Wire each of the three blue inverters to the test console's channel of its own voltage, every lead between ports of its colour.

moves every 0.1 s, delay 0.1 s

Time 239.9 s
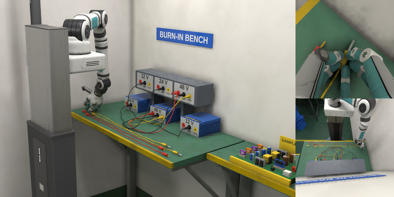C515 R412689887459577549588520542016t500484647i516495647m510513647r492513647l486494646e432542831

Rt500501499i497501498m499498498r499498499l501502499
Rt500503497i494502496m496495496r502494497l505504497
R500497498t500503497i495502496m496495496r502493497l506505497
R500493498
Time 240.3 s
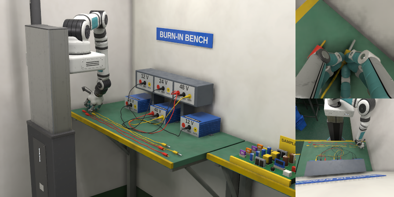C515 R412689887459577549588520542010t500487645i511496645m508510645r494512645l488494645e433542831

R500488498i498501499m498497499r501495498l504504498
R500485499i497501498m497497498r502494497l505504497
R500483499
R500483499
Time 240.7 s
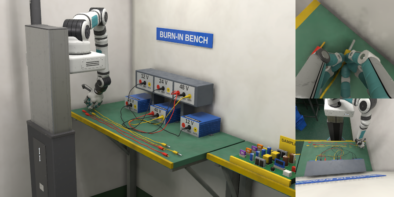C515 R412684887459577550588520542009t500487645i510496645m507509645r494512646l488494645e433538831

R500489498m497497498
hold
hold
hold
R503492496500503500500
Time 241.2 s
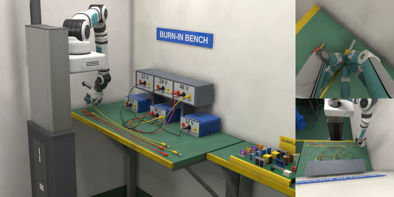C515 R412681887459577550588520542009t500487645i510496644m507509645r494512646l488494645e432534830

R508485492500508500500
R513478488500512500500
R517474486500514500500
R520472485500515500500
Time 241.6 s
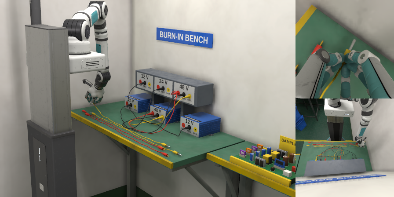C515 R416675884465577553593520532009t500487645i510496644m507509645r494512646l488494645e433528828

R523473486500515500500
R525473487500515500500
R526474487500516500500
R526474487500516500500
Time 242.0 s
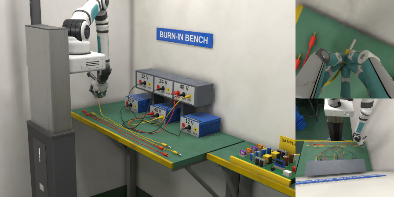C515 R426663879478577560597520510009t500487645i510496644m507509645r494512646l488494645e436515823

R526475487500515499500
R527476487499515499500
R528476487499516500500
R529477488500516500500
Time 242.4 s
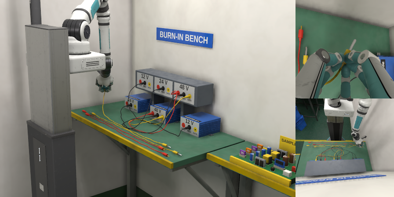C515 R439653873493577563597520487009t500487645i510496644m507509645r494512646l488494645e438504816

R528479488500515500500
R528480488500515500500
R528480488500516499500
R528482488500516499500
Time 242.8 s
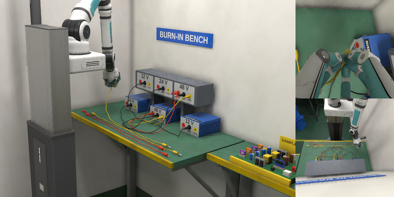C515 R452643868507577563591520464009t500487645i510496644m507509645r494512646l488494645e439495809

R526484487500516500500
R526485488500516500500
R526487488499516500500
R525490488499515500500
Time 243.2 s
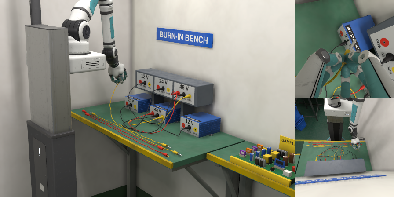C515 R464636863523577559580520443009t500487645i510496644m507509645r494512646l488494645e440489802

R525492487500515499500
R525493487500516499500
R524495488500516500500
R524499489500516500500
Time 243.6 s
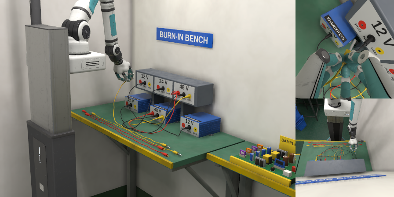C515 R476633858536578551564520426009t500487645i510496644m507509645r494512646l488494645e441486799

R525503490500516499500
R526509492500515499500
R525515495500513500500
R520516498500509500500
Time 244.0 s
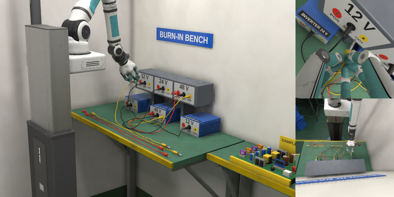C515 R488635854547578542544520413009t500487645i510496644m507509645r494512646l488494645e444489800

R513514501
R506507501500501499500
hold
R499499498500500500500
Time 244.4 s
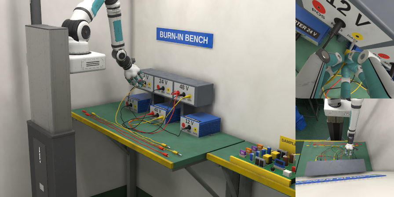C515 R494641854551578537537520409009t500487645i510496644m507509645r494512646l488494645e448495804

hold
hold
R502498500499499501500
R504497501498499503500
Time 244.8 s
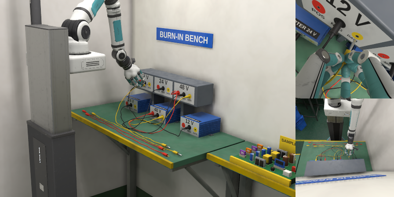C515 R494641854551578537537519409009t500487645i510496644m507509645r494512646l488494645e448495804

R504497501
R505498501
R506499503501500499500
R508500505
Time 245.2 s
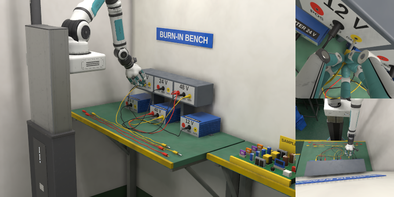C515 R496640855548580536537519409009t500487645i510496644m507509645r494512646l488494645e449494803

R508500505501500499500
R508499505501500499500
R508498505501500498500
R509498505501500498500
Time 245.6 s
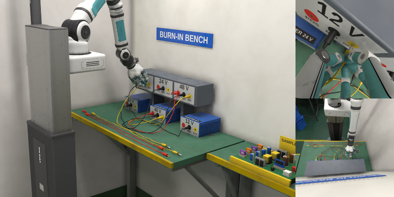C515 R499641858549579537537519409009t500487645i510496644m507509645r494512646l488494645e450496804

R508497505
R508496504
R507496504m498497498
R507495504
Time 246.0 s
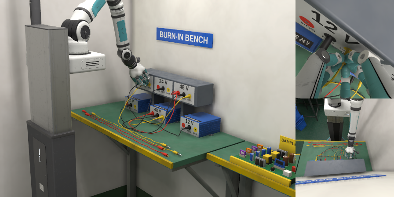C515 R502640860550578537538519409009t500487645i510496644m506509645r493512646l488494646e451497804

R507495504t500501500i500501500m500499499r501496498l503503498
R509495505502500499500m500499500r502496498
R508496505
Rm500499500
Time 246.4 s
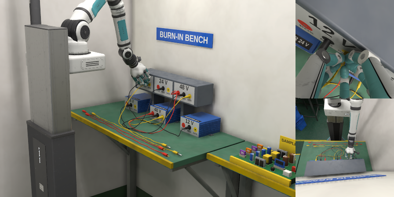C515 R503639860550578537538519409011t500488645i510497644m506509644r489513647l483495647e451496803

R507497504501500499500
hold
hold
R505499503
R503500501t500498500i502499501m502500500r504496497l506501498
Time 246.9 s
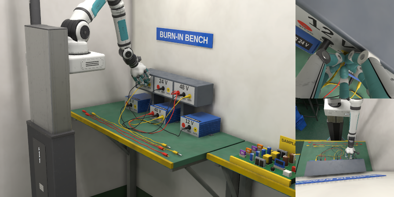C515 R503639860550578538538519410012t500488645i509497644m505510645r489513647l483495647e452496803

R501500500t500495501i506498502m504504501r502500499l501500499
R499501498t500492502i509497502m506507502r499503500l497499500
R496501496t500493501i509497502m506506501r498504500l496499500
R494499494i510497502m504504501r497504500l496499500
